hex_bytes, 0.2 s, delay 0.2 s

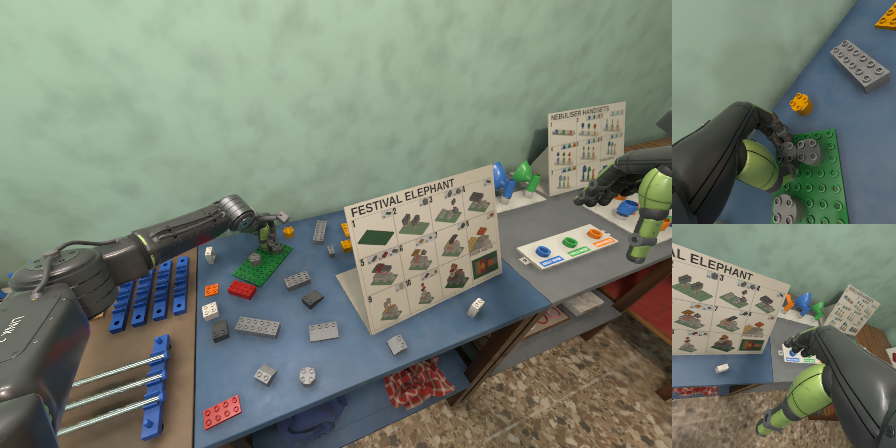R 375 242 287, 0 100 -1, 16 1 99, 96, tips 15 -12 123, 21 106 124, 4 106 125, -13 107 122, -28 104 102. L -202 569 583, 2 100 0, -4 0 -100, 24, tips 15 -28 124, 24 -67 125, 5 -67 125, -10 -43 56, -22 -42 51. Base. Camera 598, 0 65 76, 100 0 0

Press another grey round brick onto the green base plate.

800800800800800800000800800800800800800800800800800800800800800800800800800800800800B167F985880D8067B88078007BA807800800800800800800800800800
